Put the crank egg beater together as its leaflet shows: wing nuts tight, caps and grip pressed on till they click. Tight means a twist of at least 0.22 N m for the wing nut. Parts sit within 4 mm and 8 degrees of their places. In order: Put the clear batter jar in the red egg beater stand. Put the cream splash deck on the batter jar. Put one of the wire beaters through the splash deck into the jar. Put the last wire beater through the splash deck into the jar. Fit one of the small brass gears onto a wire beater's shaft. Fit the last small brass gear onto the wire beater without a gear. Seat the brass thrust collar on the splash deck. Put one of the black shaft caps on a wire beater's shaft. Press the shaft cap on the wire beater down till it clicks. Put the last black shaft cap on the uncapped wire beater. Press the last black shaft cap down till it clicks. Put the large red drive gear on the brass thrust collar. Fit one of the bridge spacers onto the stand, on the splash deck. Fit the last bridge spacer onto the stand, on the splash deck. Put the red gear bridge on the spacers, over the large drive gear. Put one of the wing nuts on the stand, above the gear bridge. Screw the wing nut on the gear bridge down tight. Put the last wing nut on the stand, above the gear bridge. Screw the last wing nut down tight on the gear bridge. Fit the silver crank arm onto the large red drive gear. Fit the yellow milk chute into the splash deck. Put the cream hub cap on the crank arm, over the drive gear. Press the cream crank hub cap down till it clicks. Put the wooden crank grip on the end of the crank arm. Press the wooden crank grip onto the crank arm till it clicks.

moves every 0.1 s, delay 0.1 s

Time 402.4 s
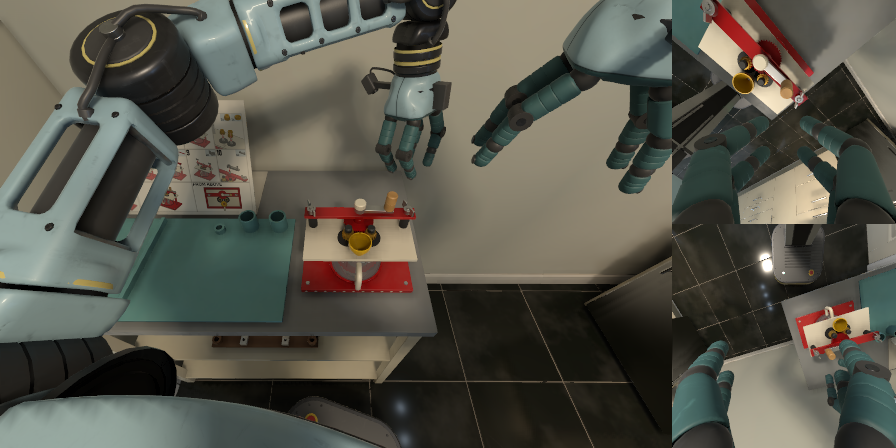C552 R554541305500600500405500530111t519434631i519566631m481566631r481434631e593497240 L530569338512598483571504571031t519524631i519477631m481477631r481523631e455528316

hold
hold
hold
hold
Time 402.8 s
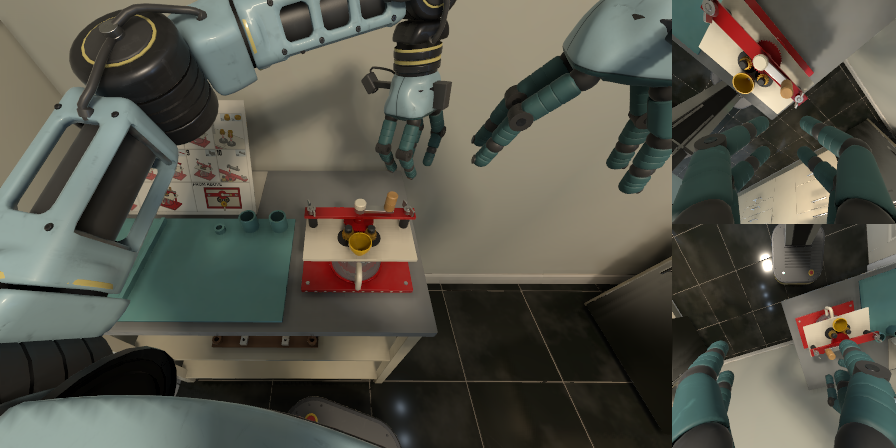C552 R554541305500600500405500530111t519434631i519566631m481566631r481434631e593497240 L530568338512598483571504571031t519524631i519477631m481477631r481523631e455528316

hold
hold
hold
hold
